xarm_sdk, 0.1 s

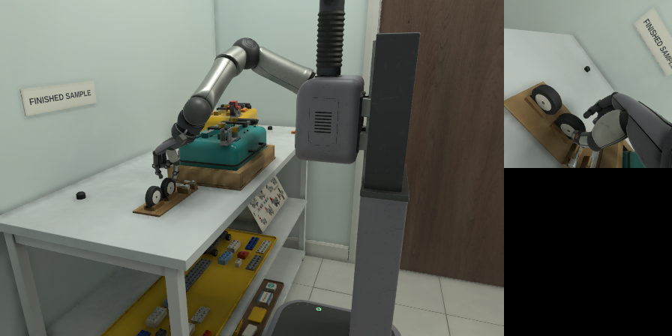R 443 175 829, 0 0 -100, 100 1 0, 16, tips 13 20 104, 13 60 105, 5 37 62, -9 34 55. Base. Camera -98 977 1153, 33 -89 -31, -94 -34 -1
arm.set_servo_cartesian([443.0, 174.8, 828.6, -179.8, 0.2, 90.3])
arm.set_gripper_position(168)
arm.move_thumb(12.7, 19.7, 104.3)
arm.move_index(12.6, 60.0, 105.0)
arm.move_middle(5.1, 36.6, 62.5)
arm.move_ring(-8.5, 33.8, 55.5)
base.move(0.0, 0.0, 0.0)

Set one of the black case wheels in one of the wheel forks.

arm.set_servo_cartesian([443.3, 175.1, 817.7, -179.9, 0.2, 90.3])
arm.set_gripper_position(112)
arm.move_thumb(12.7, 23.7, 104.3)
arm.move_index(12.6, 56.0, 105.0)
arm.move_middle(5.0, 36.7, 62.8)
arm.move_ring(-7.8, 33.9, 55.1)
base.move(0.0, -0.1, 0.0)
